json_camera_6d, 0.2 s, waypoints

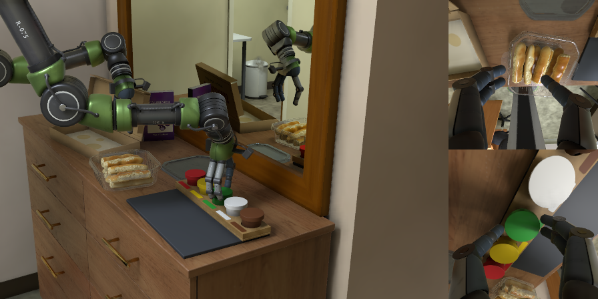R -7 104 1549, -3 95 32, -40 28 -87, 60, tips 0 -41 145, 12 36 146, -12 36 147. L -297 -72 1773, 0 95 31, 47 27 -84, 58, tips 0 38 146, 12 -37 146, -12 -37 147. Base. Camera 1588, 2 -94 -34
{"right": {"position": [-0.007, 0.104, 1.549], "rotation": [0.918, 0.151, -0.367, -0.396, 0.279, -0.875], "gripper": 0.060, "thumb": [0.000, -0.041, 0.145], "index": [0.012, 0.036, 0.146], "middle": [-0.012, 0.036, 0.147]}, "left": {"position": [-0.297, -0.072, 1.773], "rotation": [0.881, -0.147, 0.450, 0.474, 0.271, -0.838], "gripper": 0.058, "thumb": [0.000, 0.038, 0.146], "index": [0.012, -0.037, 0.146], "middle": [-0.012, -0.037, 0.147]}, "base": [0.000, 0.000, 0.000]}

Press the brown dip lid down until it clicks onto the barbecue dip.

{"right": {"position": [-0.007, 0.104, 1.549], "rotation": [0.918, 0.151, -0.367, -0.396, 0.279, -0.875], "gripper": 0.064, "thumb": [0.000, -0.041, 0.145], "index": [0.012, 0.039, 0.146], "middle": [-0.012, 0.039, 0.147]}, "left": {"position": [-0.297, -0.072, 1.773], "rotation": [0.881, -0.146, 0.451, 0.474, 0.271, -0.838], "gripper": 0.058, "thumb": [0.000, 0.039, 0.146], "index": [0.012, -0.037, 0.147], "middle": [-0.012, -0.038, 0.147]}, "base": [0.000, 0.000, 0.000]}
